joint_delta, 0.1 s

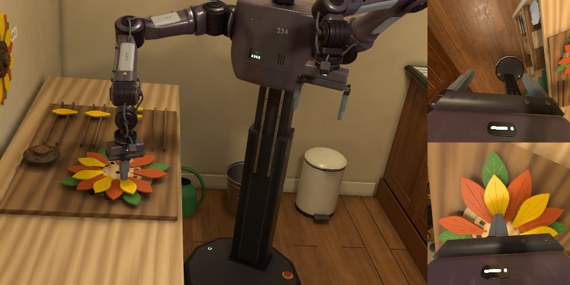R joints 78 50 -101 80 -69 -5 -108, 506 -314 66, 0 -1 -100, 74 -67 1, 0. L joints -27 144 43 106 -76 44 144, 450 238 422, 0 0 -100, 0 -100 0, 110. Torso joints 862. Base. Camera 1788 414 980, -84 -29 -46, -37 92 10

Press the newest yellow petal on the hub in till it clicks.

R486489493483516500494500 L497507500491500504496500 T498 B500500500
